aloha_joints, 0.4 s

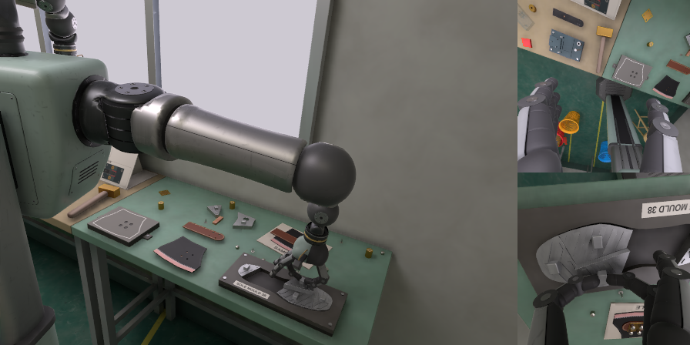R joints 97 106 -124 102 -63 -2 12, 261 -583 45, 2 9 -100, 29 95 9, 8, tips 0 -15 128, 23 78 145, 0 11 130, -23 89 140. L joints 144 36 -123 119 -72 38 -104, 446 190 395, 0 0 -100, 0 -100 0, 126, tips 0 76 145, 23 -74 147, 0 -74 147, -23 -74 147. Torso joints 793. Base. Camera -495 -558 701, 90 14 -42, 19 -98 8
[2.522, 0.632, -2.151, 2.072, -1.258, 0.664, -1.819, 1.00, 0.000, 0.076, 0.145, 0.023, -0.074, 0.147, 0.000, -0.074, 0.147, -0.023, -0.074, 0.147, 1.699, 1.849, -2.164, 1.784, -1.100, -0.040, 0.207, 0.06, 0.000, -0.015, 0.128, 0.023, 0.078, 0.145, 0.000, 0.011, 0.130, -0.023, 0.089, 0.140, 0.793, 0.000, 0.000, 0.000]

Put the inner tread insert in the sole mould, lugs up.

[2.522, 0.632, -2.151, 2.072, -1.258, 0.664, -1.819, 1.00, 0.000, 0.076, 0.145, 0.023, -0.074, 0.147, 0.000, -0.074, 0.147, -0.023, -0.074, 0.147, 1.693, 1.840, -2.182, 1.778, -1.074, -0.040, 0.208, 0.00, 0.000, 0.000, 0.119, 0.023, 0.078, 0.145, 0.000, -0.013, 0.113, -0.023, 0.090, 0.140, 0.793, 0.000, 0.000, 0.001]
